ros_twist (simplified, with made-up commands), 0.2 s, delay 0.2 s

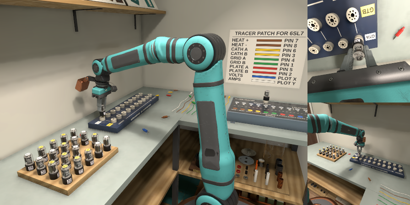R 632 -337 103, 14 -4 -99, 27 96 0, 28. Base. Camera 227 745 514, 11 -94 -33, -99 -11 -2

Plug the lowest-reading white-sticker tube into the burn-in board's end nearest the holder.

twist: {linear: {x: 0.004, y: 0.008, z: 0.000}, angular: {x: 0.00, y: 0.00, z: 0.00}}
gripper: {position: 0.000}
cmd_vel: {linear: {x: 0.000, y: 0.000}, angular: {z: 0.00}}
